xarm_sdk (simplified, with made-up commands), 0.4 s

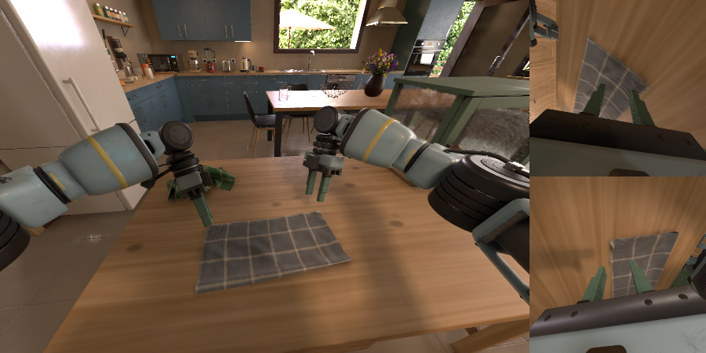R 609 -216 871, -33 19 -93, -92 -26 27, 42. L 562 90 869, -43 -26 -87, 85 21 -48, 42. Base. Head -8 35. Camera 235 -13 1214, 81 -11 -57, -14 -99 0
right.set_servo_cartesian([609.4, -215.9, 871.5, 163.5, 15.1, -78.5])
right.set_gripper_position(325)
left.set_servo_cartesian([562.2, 90.1, 868.6, -150.9, 7.7, 108.0])
left.set_gripper_position(327)
base.move(0.0, 0.0, 0.0)
head.move(-8.1, 35.0)

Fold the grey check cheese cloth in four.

right.set_servo_cartesian([603.0, -187.6, 874.9, 168.2, 14.9, -66.8])
left.set_servo_cartesian([538.5, 90.4, 870.7, -159.0, 6.5, 121.7])
base.move(0.1, -0.2, 0.0)
head.move(-8.0, 35.1)
